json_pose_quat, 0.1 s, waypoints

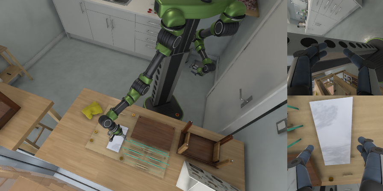R 388 -690 881, -1 -1 -100, -64 -77 2, 113, tips 0 -66 146, 12 65 147, -12 65 147. L -12 187 953, -84 -21 -50, 42 33 -84, 41, tips 0 30 146, 12 -29 146, -12 -29 147. Base. Camera 787 -696 2038, -50 24 -83, 34 94 6
{"right": {"position": [0.388, -0.690, 0.881], "rotation": [0.008, 0.941, -0.338, -0.004], "gripper": 0.113, "thumb": [0.000, -0.066, 0.146], "index": [0.012, 0.065, 0.147], "middle": [-0.012, 0.065, 0.147]}, "left": {"position": [-0.012, 0.187, 0.953], "rotation": [0.349, -0.457, -0.736, 0.357], "gripper": 0.041, "thumb": [0.000, 0.030, 0.146], "index": [0.012, -0.029, 0.146], "middle": [-0.012, -0.029, 0.147]}, "base": [0.000, 0.000, 0.000]}

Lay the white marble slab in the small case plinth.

{"right": {"position": [0.388, -0.690, 0.857], "rotation": [0.007, 0.940, -0.341, -0.004], "gripper": 0.114}, "left": {"position": [-0.012, 0.188, 0.953], "rotation": [0.347, -0.461, -0.735, 0.356], "middle": [-0.012, -0.028, 0.146]}}
